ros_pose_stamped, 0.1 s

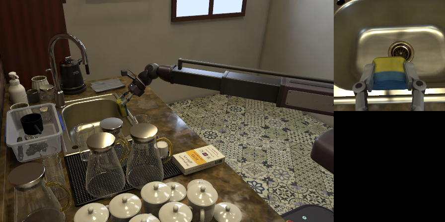R 696 747 886, 0 78 -62, 100 0 0, 37. Camera -418 1051 1454, 79 -38 -48, -42 -91 1
pose: {position: {x: 0.6959, y: 0.7471, z: 0.8860}, orientation: {x: -0.636, y: -0.637, z: -0.307, w: 0.309}}
gripper: {position: 0.0373}

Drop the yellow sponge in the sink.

pose: {position: {x: 0.6759, y: 0.7919, z: 0.8738}, orientation: {x: -0.647, y: -0.649, z: -0.283, w: 0.284}}
gripper: {position: 0.0360}
